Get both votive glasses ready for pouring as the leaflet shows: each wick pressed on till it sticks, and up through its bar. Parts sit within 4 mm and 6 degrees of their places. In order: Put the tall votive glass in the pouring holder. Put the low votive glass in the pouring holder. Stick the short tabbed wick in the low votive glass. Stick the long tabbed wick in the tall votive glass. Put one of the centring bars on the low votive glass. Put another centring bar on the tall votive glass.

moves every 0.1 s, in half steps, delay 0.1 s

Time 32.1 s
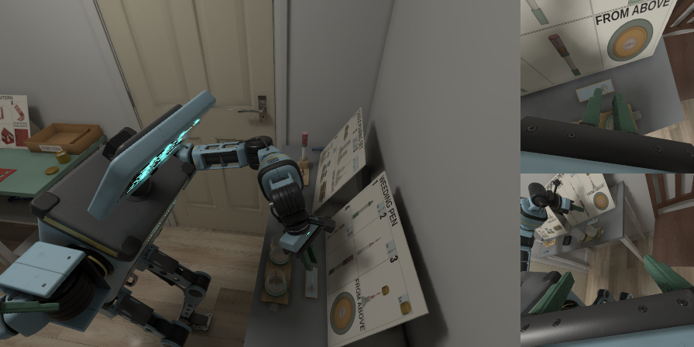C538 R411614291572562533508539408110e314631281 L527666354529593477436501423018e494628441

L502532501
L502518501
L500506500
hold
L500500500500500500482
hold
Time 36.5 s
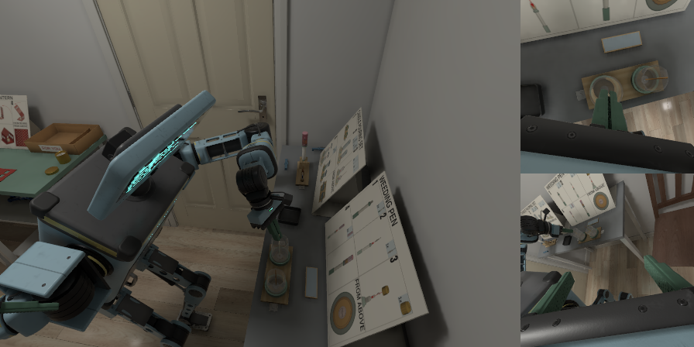C538 R410614291572562533508539408110e314631281 L505669383531593478442500418002e492630471

L500512500
hold
L500496500
L500496500
hold
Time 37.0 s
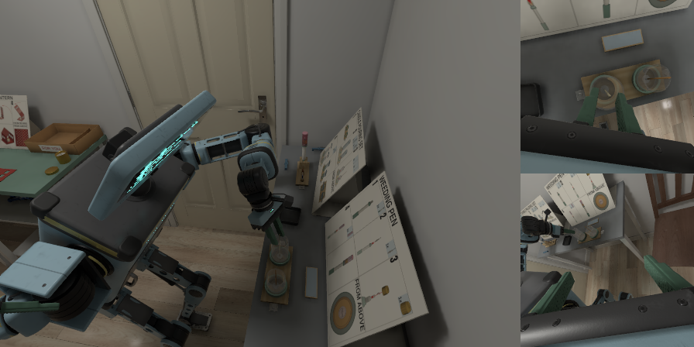C538 R411614291572562533508539408110e314631281 L505670383530593479442500418028e492630471

hold
L500482500
L500462504
L502448523501498498500
L506448550501494498500
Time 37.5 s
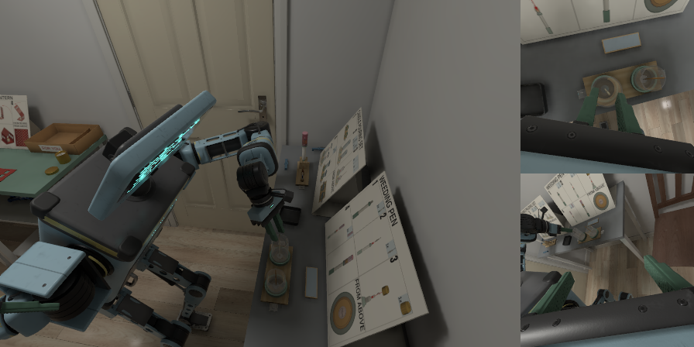C538 R411614291572562533508539408110e314631281 L506663385530593479443500418028e492627472

L509472579500492500500
L512502600500490500540
L515518611500488500540e458516600
L515520611499488497540e448516602
L514518610499488497540
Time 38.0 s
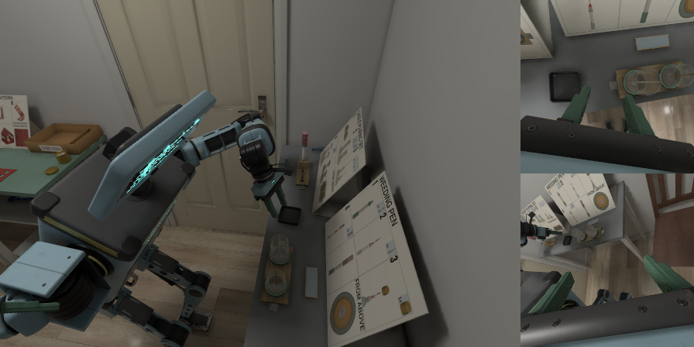C538 R411614291572562533508539408110e314631281 L509662411534592481451501413066e482629496

L512518609501486498534
L514518610501486498500
L514520610500486500500
L514518610500486500500
L514518610499486497500
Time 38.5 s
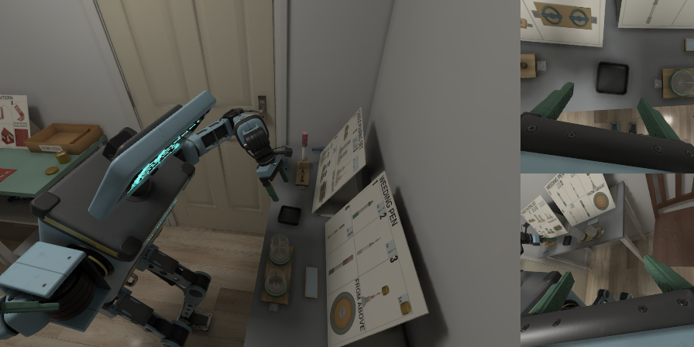C538 R411614291572562533508539408110e314631281 L512667440537592485462500407100e462635517

L514518610499486497500
L514518610501486498500
L512518609501486498500
L512518609499486497500
L514518610499486497500
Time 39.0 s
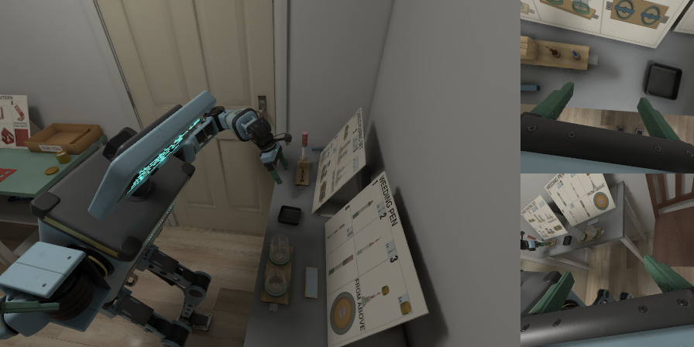C538 R411614291572562533508539408110e314631281 L515672470540591490474501403100e440637530

L514518610501486498500
L514518610501486498500e442504517
L512518609499488497500e448504514
L511518607498490499500e457504510
L511516598501490498500e468504506
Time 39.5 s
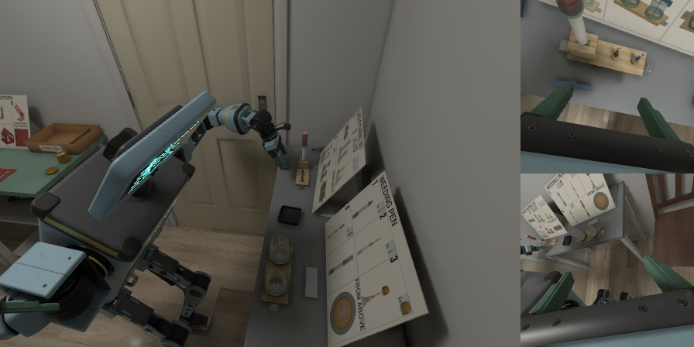C538 R411614291572562533508539408110e314631281 L518677499543590494485500401100e424638533

L508514573501492498500e479502503
L505508547
L503502524500498500500
hold
hold
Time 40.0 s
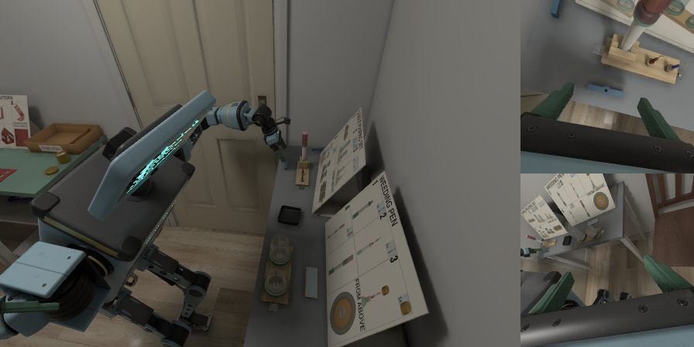C538 R411614291572562533508539408110e314631281 L519679511543590495489500401100e421638534

hold
hold
L505516498
L510534498500500500492
L513552497
L513560496
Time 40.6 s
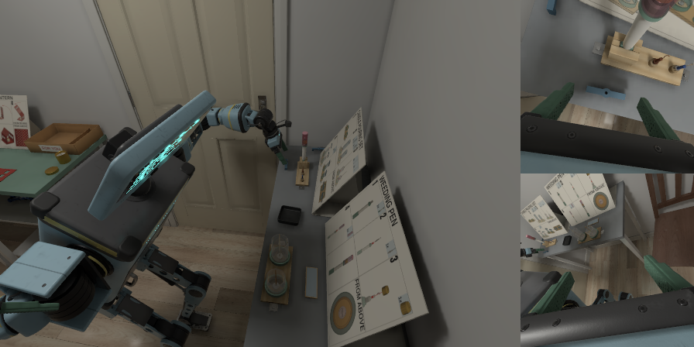C538 R411614291572562533508539408110e314631281 L521685511543590496489500401092e423638534

L509554496
L504538497
L500520500
L499506502
hold
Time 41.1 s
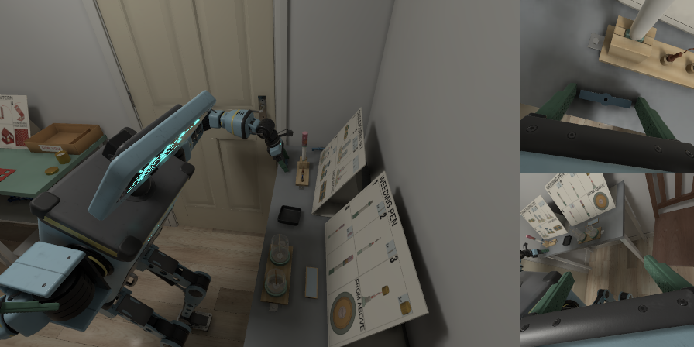C538 R411614291572562533508539408110e314631281 L522693510544590495489500401092e424638533

L499504502502500501478
hold
hold
hold
hold
hold
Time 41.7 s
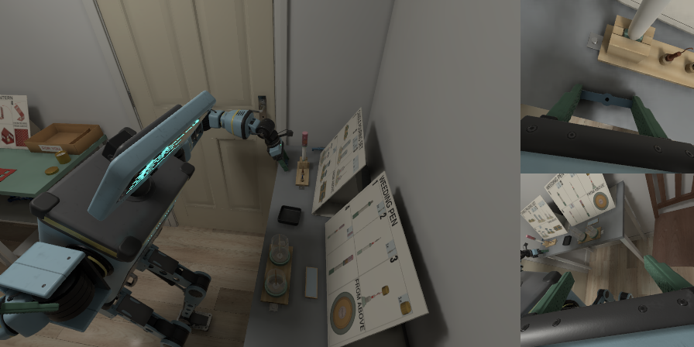C538 R411614291572562533508539408110e314631281 L522693510544590495489500401076e424638533

L499504502500500500492
hold
hold
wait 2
L500486500
L497468492
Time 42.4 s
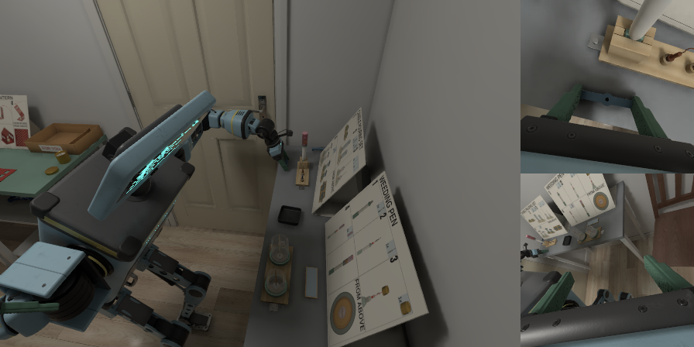C538 R411614291572562533508539408110e314631281 L522693510544590495489500401075e424638534

L493454461
L488452427
L487458406
L486470396500502500500
L485474393
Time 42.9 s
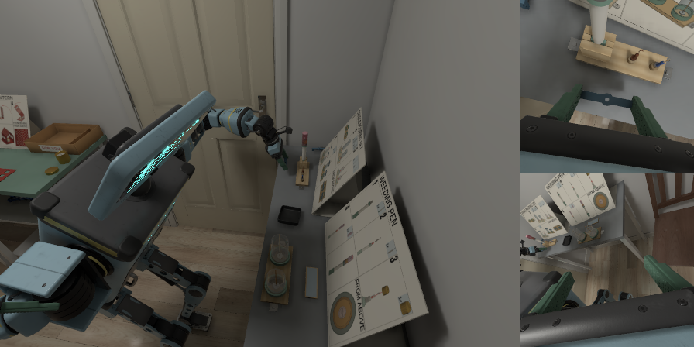C538 R411614291572562533508539408110e314631281 L520682494544590495489500401075e429637533

L483474393
L483476393
L483476393
Re500500500 L485474393500502500500e577494467
L485474393e583488459
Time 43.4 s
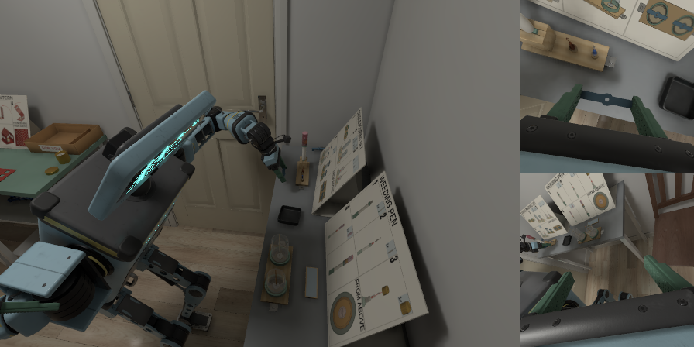C538 R411614291571562533508539408110e314631281 L515676465544590495488500401075e446638527

L485474393e588484451
L483476393499502502500
L483476393
L483476393
L483474393500502500500
